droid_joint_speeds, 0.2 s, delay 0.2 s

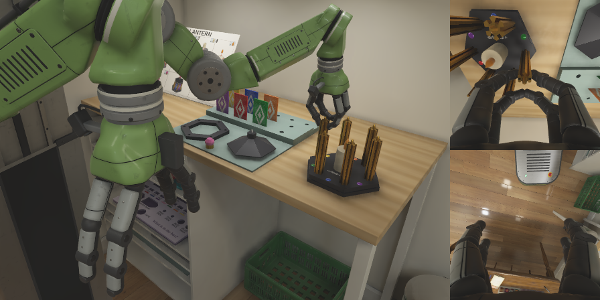R joints -11 -52 91 79 105 165 26, 362 -140 225, 0 0 -100, 0 100 0, 126, tips 18 -74 147, 18 74 147, -18 74 147, -18 -74 147. L joints 39 11 20 85 124 135 72, 439 522 139, 6 19 -98, -96 29 -1, 13, tips 18 14 146, 18 -15 146, -18 -5 142, -18 4 142. Torso joints 840. Base. Camera 586 -384 501, -40 79 -46, 89 45 1

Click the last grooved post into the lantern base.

[0.00, 0.00, 0.00, 0.00, 0.00, 0.00, 0.00, 0.00, 0.000, 0.000, 0.000, 0.000, 0.000, 0.000, 0.000, 0.000, 0.000, 0.000, 0.000, 0.000, 0.00, 0.00, 0.00, 0.00, 0.00, 0.00, 0.00, 1.00, 0.000, 0.000, 0.000, 0.000, 0.000, 0.000, 0.000, 0.000, 0.000, 0.000, 0.000, 0.000, 0.000, 0.000, 0.000, 0.00]
